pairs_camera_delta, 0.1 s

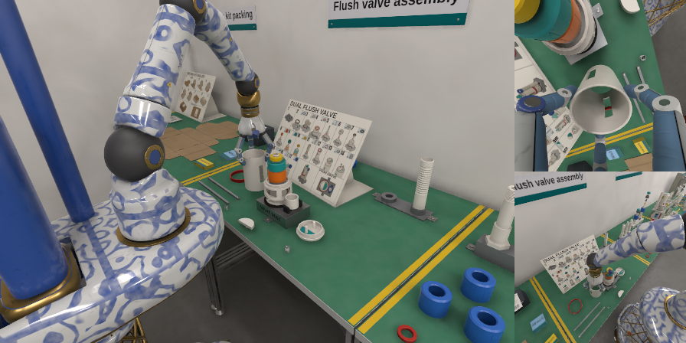R -11 -50 1068, 8 89 46, -93 -10 34, 75, tips 0 -45 146, 40 23 147, -39 23 147. Base. Camera 593, -8 -89 -45

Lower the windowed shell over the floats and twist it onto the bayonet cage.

position x=-3 y=-43 z=-22 rotation rx=+0.4 ry=+11.9 rz=+6.3 grip=-15 thumb thumb_x=+0 thumb_y=+27 thumb_z=-8 index index_x=-35 index_y=-20 index_z=-14 middle middle_x=+35 middle_y=-20 middle_z=-14 | base forward=+0 left=+0 turn_left=+0.0
